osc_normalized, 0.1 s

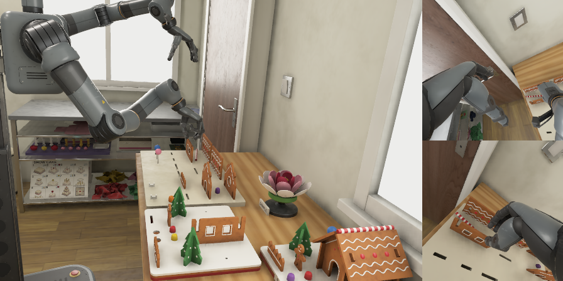R 608 -91 120, 0 0 -100, 96 -29 0, 20, tips 17 28 123, 25 65 125, 6 65 124, -13 40 67. L 606 36 428, 0 0 -100, -100 0 0, 96, tips 17 13 122, 29 -106 123, 6 -107 125, -18 -107 121. Base. Camera 28 -1312 513, 46 84 -29, 88 -46 8

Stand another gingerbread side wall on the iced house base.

[0.013, 0.036, -0.017, 0.002, 0.001, 0.016, 0.58, 0.000, 0.000, 0.000, 0.000, 0.000, 0.000, 0.000, 0.000, 0.000, 0.000, 0.000, 0.000, 0.000, 0.000, 0.000, 0.000, 0.000, 0.000, -1.00, 0.000, 0.000, 0.000, 0.000, 0.000, 0.000, 0.000, 0.000, 0.000, 0.000, 0.000, 0.000, 0.000, 0.000, 0.000]
